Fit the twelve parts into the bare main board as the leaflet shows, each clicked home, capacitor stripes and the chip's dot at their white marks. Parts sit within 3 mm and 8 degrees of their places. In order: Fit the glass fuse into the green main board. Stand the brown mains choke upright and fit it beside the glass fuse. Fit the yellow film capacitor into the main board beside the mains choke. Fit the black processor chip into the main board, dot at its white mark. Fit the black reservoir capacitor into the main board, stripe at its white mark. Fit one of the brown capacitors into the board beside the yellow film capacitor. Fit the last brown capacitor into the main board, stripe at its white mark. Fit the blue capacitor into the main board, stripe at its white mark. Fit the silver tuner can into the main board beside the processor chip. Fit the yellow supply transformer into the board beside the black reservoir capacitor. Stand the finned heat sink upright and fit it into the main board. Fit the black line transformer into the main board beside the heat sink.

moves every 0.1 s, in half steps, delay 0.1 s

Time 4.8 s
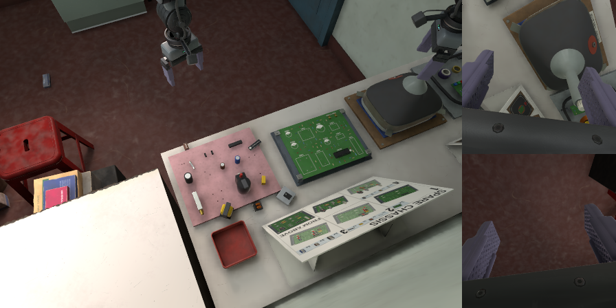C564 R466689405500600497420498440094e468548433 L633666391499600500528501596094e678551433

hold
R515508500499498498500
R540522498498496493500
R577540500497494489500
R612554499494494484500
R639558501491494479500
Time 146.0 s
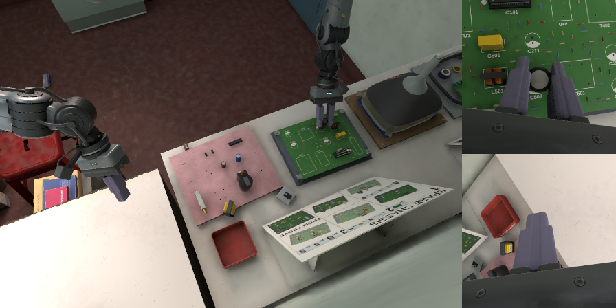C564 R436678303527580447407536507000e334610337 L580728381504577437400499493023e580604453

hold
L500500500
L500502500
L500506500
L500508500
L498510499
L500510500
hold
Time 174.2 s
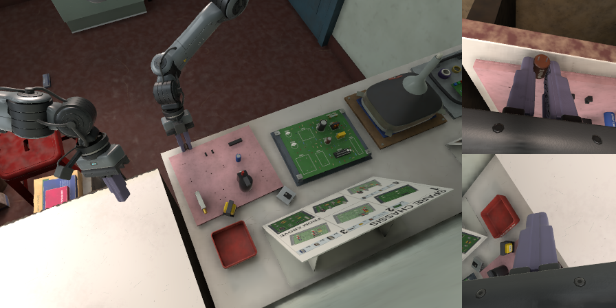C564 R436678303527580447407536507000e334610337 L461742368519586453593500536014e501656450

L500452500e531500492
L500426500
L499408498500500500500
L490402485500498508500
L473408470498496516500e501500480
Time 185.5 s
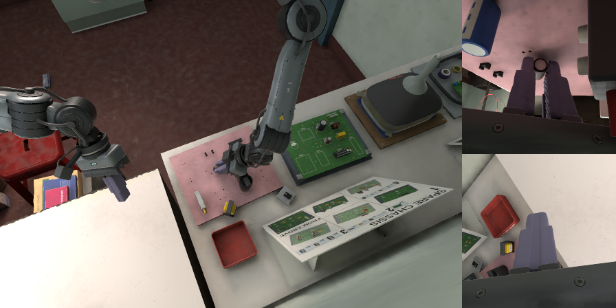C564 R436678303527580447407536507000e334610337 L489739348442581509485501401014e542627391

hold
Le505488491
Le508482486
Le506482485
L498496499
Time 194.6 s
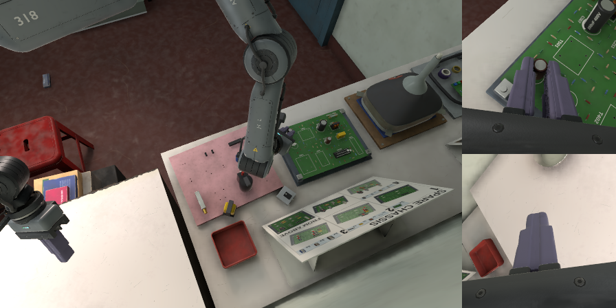C564 R409678270527580447407536507000e306610303 L551731377553559561576500435014e521623361

L498510501497492503500
L496510501497484503500
L496508501498482501500
L494508500498486501500
L494508500497506503500
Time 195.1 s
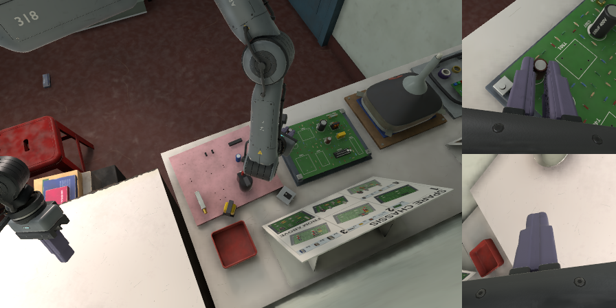C564 R409678270527580447407536507000e306610303 L551731377546559566582500443014e520624361

L493508502497524503500
L495508503498528501500
L495508503499524502500e509502511
L496508501499518504500e511506513
L496508501499514504500e511502513
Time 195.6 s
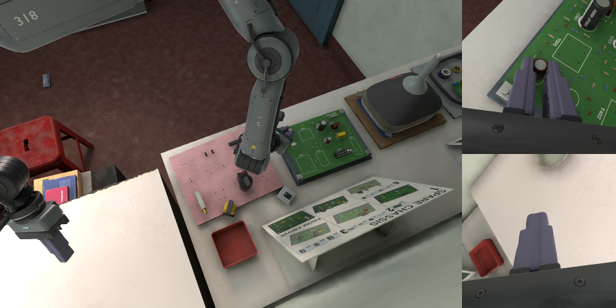C564 R409678270527580447407536507000e306610303 L551731378558559556570499428014e522623362

L496510501499502504500
L496510501497488503500
L496510501498482501500
L496510501498482501500
hold
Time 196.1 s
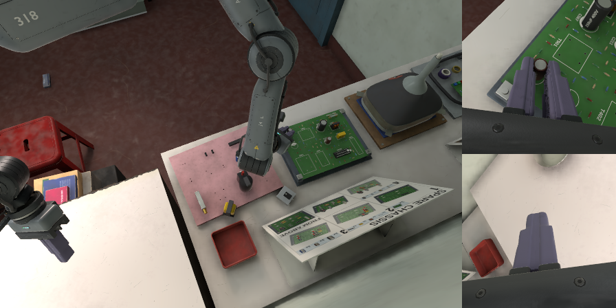C564 R409678270527580447407536507000e306610303 L551731378555559559574500432014e523624363

L496510501497496503500
hold
hold
L496500501
L496490501
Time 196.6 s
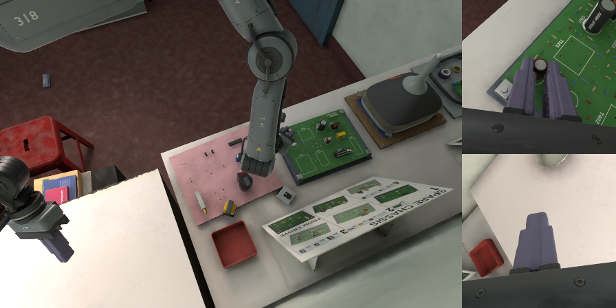C564 R409678270527580447407536507000e306610303 L551731378553559561576500435014e522624363

L496492499499500502500
hold
L501498496
L501500498502498501500
hold
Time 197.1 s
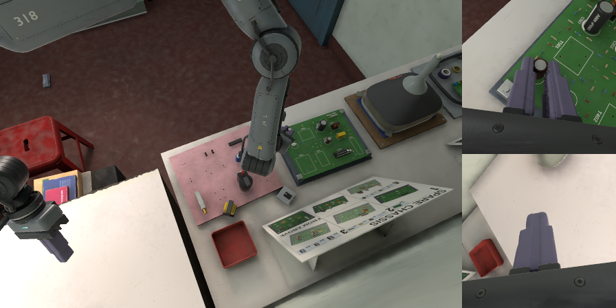C564 R408678270527580447407536507000e306610302 L551730377552560561576500435014e524622363

L500500500500500500500
hold
hold
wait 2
L502502501
L502504501498502499500
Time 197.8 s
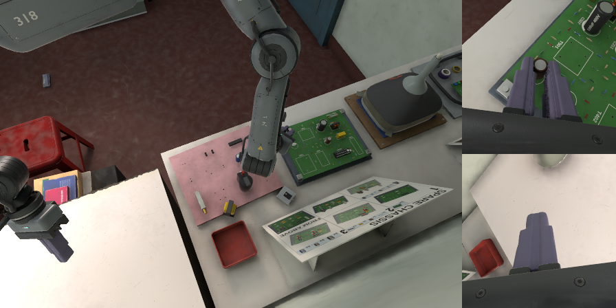C564 R408678270527580447407536507000e306610303 L551730377552560561576501435014e524623363

L500508500
L500508500
L500510500
L500510500
L498508501500500500500
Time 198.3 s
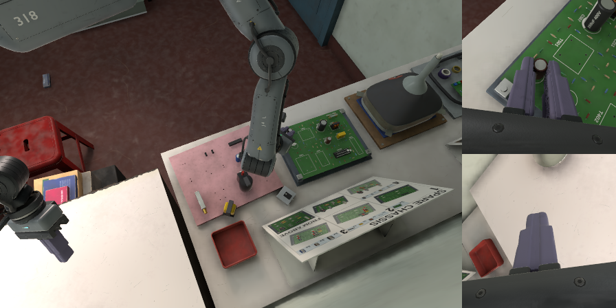C564 R408678270527580447407536507000e306610303 L551731377552560560576500434014e523624363

hold
hold
L498502501
L499498502
L499496502
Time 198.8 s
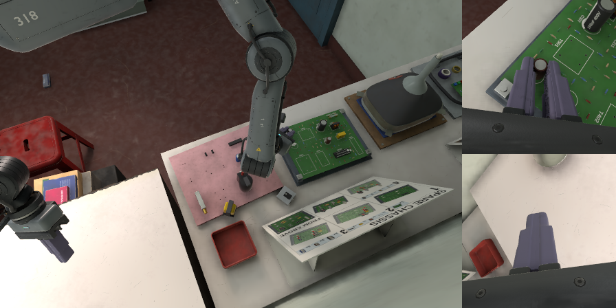C564 R409678270527580447407536507000e306610303 L551731377553559561575500434014e522624363

L501500502
hold
L502502501
L500506500
L499510502
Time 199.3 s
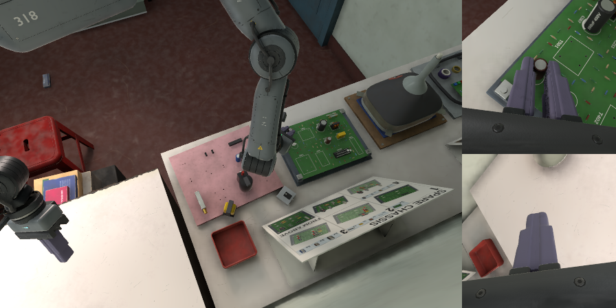C564 R408678270527580447407536507000e306610303 L551731378552560560576500435014e523624364

hold
L498510499
hold
hold
L496504499
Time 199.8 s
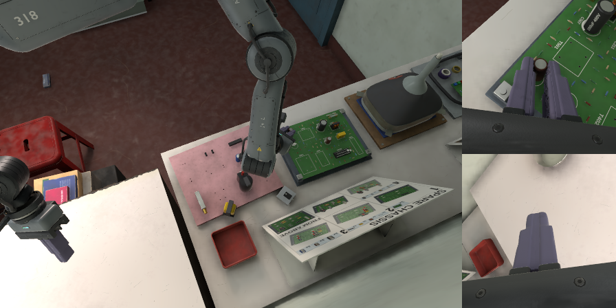C564 R409678270527580447407536507000e306610303 L552731378553559561575500434014e522625363

L496498499
L495498496
L495498495
L497500497
L498502499
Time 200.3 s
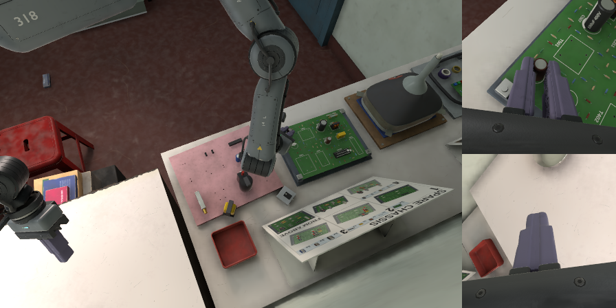C564 R408678270527580447407536507000e306610303 L551731377552560560576500434014e523624363

L500508500
L500510500
hold
hold
L498508501498488501500
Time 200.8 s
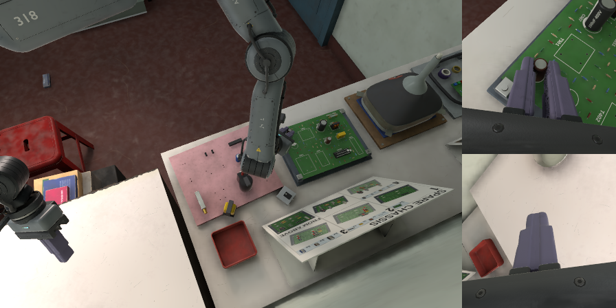C564 R409678270527580447407536507000e306610303 L551732377553559561576500435014e522625363

L496508501498474501500
L496510501498472499500
L496510501498482499500
L496510501498510501500
L496510501497538503500
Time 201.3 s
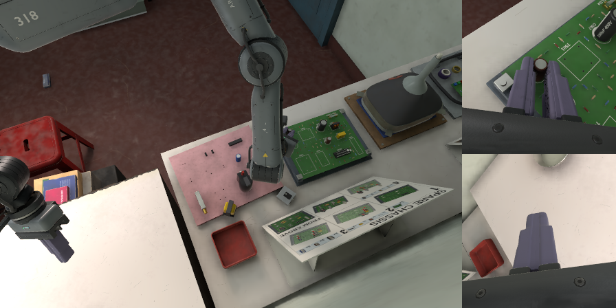C564 R409678270527580447407536507000e306610303 L551732377542558570586500449014e517627362

L496510501497542503500
L495508503497532503500
L495508503497526503500
L495508503499522502500e505494497
L495508503499502502500
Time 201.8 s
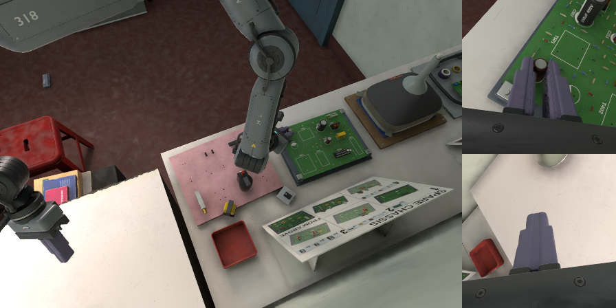C564 R409678270527580447407536507000e306610303 L551732377561559552565500424014e523624364

L495508503499482502500
L495510503497474503500
L493510502498474501500
L494512500498484501500
hold
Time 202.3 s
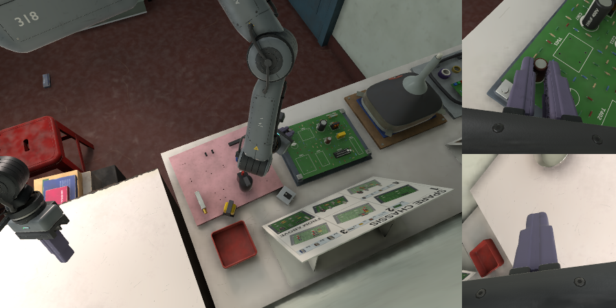C564 R409678270527580447407536507000e306610302 L551732377554559560574500433014e522625363

hold
hold
L494510500497486503500
L496510499497474503500
L496510499497472503500
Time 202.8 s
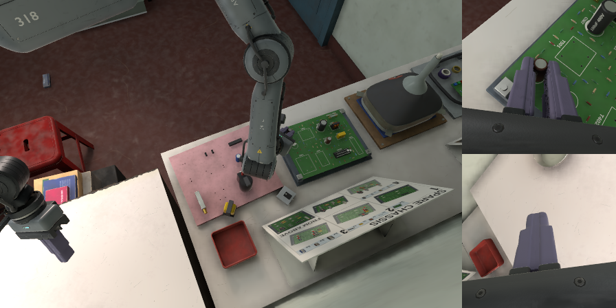C564 R409678270527580447407536507000e306610302 L551732378549559565580500440014e521626363

L496510499496480501500
L496510499496510501500
L494510498498538501500
L494510500498542501500
L494510500497534503500
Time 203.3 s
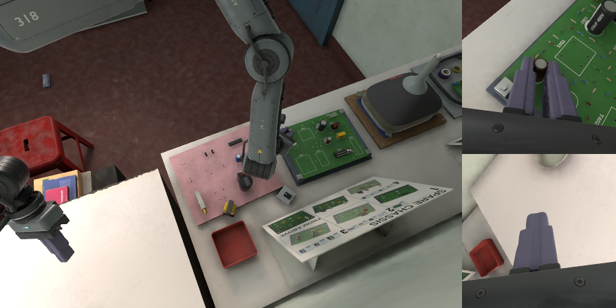C564 R409678270527580447407536507000e306610302 L551732377554558561575499434014e521626363

L493510502499528504500
L495510503499520504500
L495510503497502503500
L495510503497482503500
L493514502499474504500
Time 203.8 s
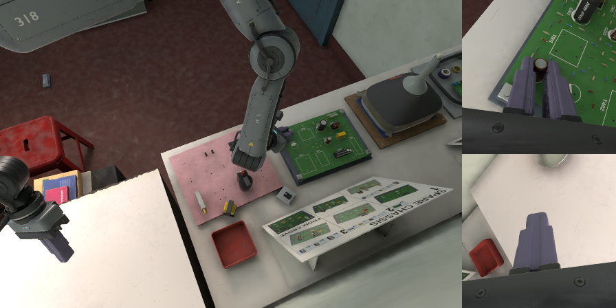C564 R409678270527580447407536507000e306610302 L551732377562559552565500424014e523624364

L493516502498474501500
L491516502498484501500
hold
hold
L492518500
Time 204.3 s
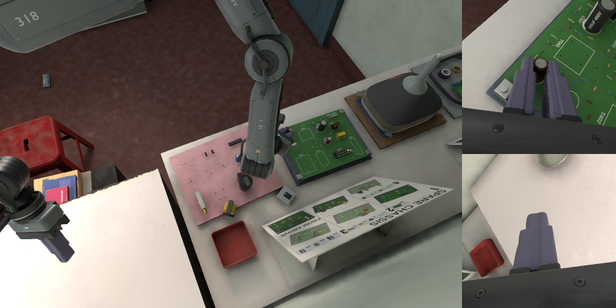C564 R409678270527580447407536507000e306610302 L551732378554558562575500434014e520626363

hold
L492520500
L490522499
hold
hold
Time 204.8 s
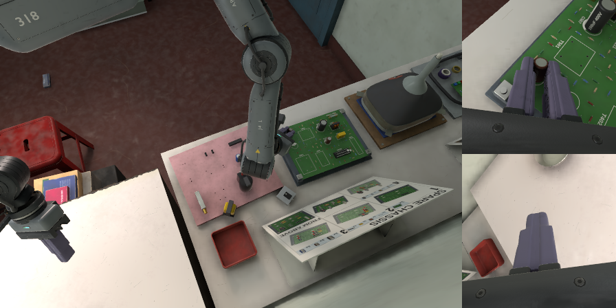C564 R409678270527580447407536507000e306610302 L551732378554557562575500434014e519627363

L490514497
L491510495
hold
hold
hold
L491512495
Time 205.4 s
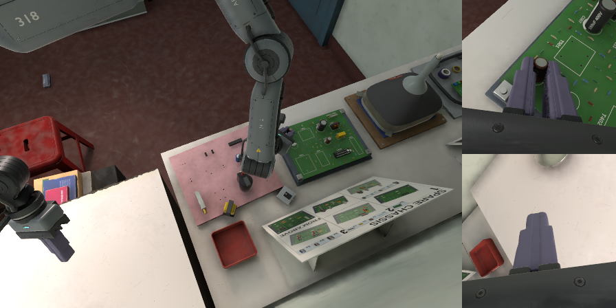C564 R409678270527580447407536507000e306610302 L551732378554558561575500434014e521626364

L490516497
L488520497
L488522499
hold
L488520497
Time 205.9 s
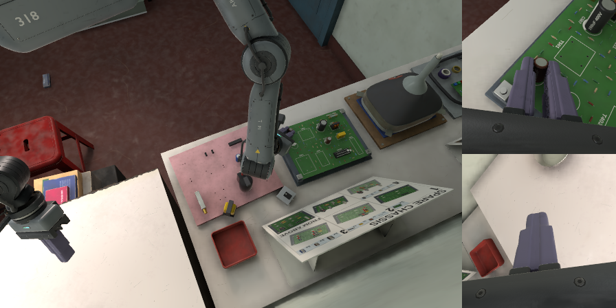C564 R409678270527580447407536507000e306610303 L551732378554557562575500434014e519627363

L489516495
L491510494
hold
hold
hold
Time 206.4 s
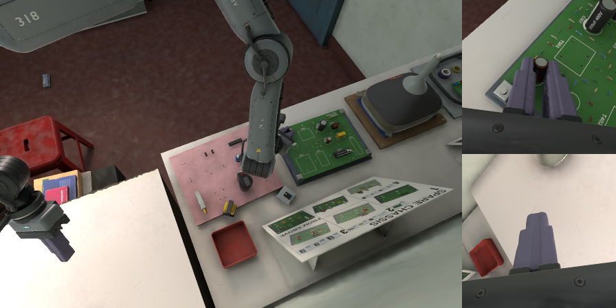C564 R409678270527580447407536507000e306610302 L551733378553558562575500434014e520627364

L489512495495500503500
L488516497
L488520497
L486522498
hold
hold
